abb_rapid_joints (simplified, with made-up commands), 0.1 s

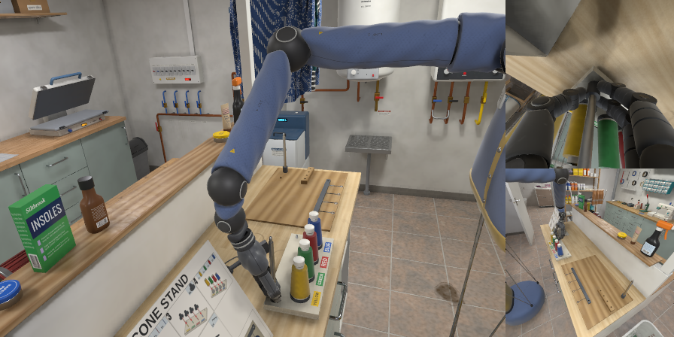R joints 94 -2 -129 87 -60 25 -133, 628 85 913, -33 -14 -93, 62 -78 -10, 15, tips 0 -16 176, 15 22 177, -15 21 178. Torso joints 894. Base. Camera 376 784 1600, 35 -85 -39, -94 -35 -7
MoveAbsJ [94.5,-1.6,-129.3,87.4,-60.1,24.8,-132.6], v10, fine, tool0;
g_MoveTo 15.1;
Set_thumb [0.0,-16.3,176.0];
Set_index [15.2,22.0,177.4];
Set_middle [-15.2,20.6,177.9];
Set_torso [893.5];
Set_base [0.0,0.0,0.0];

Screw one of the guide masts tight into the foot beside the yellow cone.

MoveAbsJ [93.4,0.6,-127.5,87.6,-60.1,24.4,-127.1], v100, fine, tool0;
g_MoveTo 0.5;
Set_thumb [0.0,-3.6,170.9];
Set_index [15.2,14.8,175.1];
Set_middle [-15.2,9.8,174.6];
